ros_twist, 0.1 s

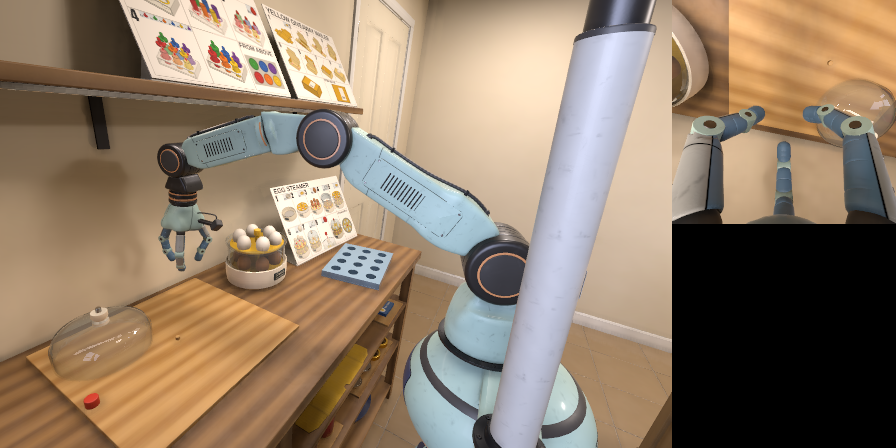R 666 148 167, 8 2 -100, 26 97 4, 51, tips 0 -33 147, 29 16 146, -29 17 147. Base. Camera 19 581 540, 44 -83 -34, -87 -49 8

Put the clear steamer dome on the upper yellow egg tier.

twist: {linear: {x: 0.000, y: 0.000, z: 0.000}, angular: {x: 0.00, y: 0.00, z: 0.00}}
gripper: {position: 0.051}
thumb: {thumb_x: 0.000, thumb_y: 0.000, thumb_z: 0.000}
index: {index_x: 0.000, index_y: 0.000, index_z: 0.000}
middle: {middle_x: 0.000, middle_y: 0.000, middle_z: 0.000}
cmd_vel: {linear: {x: 0.004, y: 0.141}, angular: {z: -0.01}}
